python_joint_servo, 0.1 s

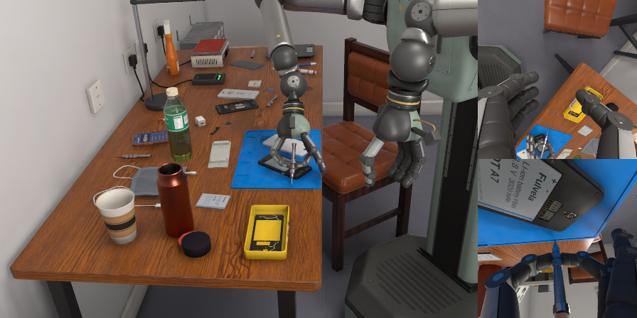R joints 98 53 -125 129 -25 -18 3, 470 -85 44, 33 53 -78, -84 54 1, 5, tips 0 -13 129, 23 81 144, 0 10 131, -23 81 144. L joints 139 55 -126 125 -76 15 -26, 472 291 216, 18 0 -98, 98 -1 18, 52, tips 0 36 145, 23 -34 146, 0 -34 146, -23 -34 146. Torso joints 628. Base. Camera 1056 971 770, -33 -80 -49, -90 42 -8
right.servo_j([1.719, 0.928, -2.173, 2.247, -0.433, -0.323, 0.050])
right.gripper.move(0.005)
right.move_thumb(0.000, -0.013, 0.129)
right.move_index(0.023, 0.081, 0.144)
right.move_middle(0.000, 0.010, 0.131)
right.move_ring(-0.023, 0.081, 0.144)
left.servo_j([2.431, 0.963, -2.201, 2.185, -1.320, 0.265, -0.450])
left.gripper.move(0.052)
left.move_thumb(0.000, 0.036, 0.145)
left.move_index(0.023, -0.034, 0.146)
left.move_middle(0.000, -0.034, 0.146)
left.move_ring(-0.023, -0.034, 0.146)
torso.move(0.628)
base.move(0.000, 0.000, 0.000)

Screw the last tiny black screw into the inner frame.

right.servo_j([1.718, 0.927, -2.174, 2.247, -0.432, -0.323, 0.050])
right.gripper.move(0.000)
right.move_thumb(0.000, 0.008, 0.112)
right.move_index(0.023, 0.082, 0.144)
right.move_middle(0.000, -0.023, 0.098)
right.move_ring(-0.023, 0.082, 0.144)
left.move_middle(0.000, -0.034, 0.147)
left.move_ring(-0.023, -0.034, 0.147)
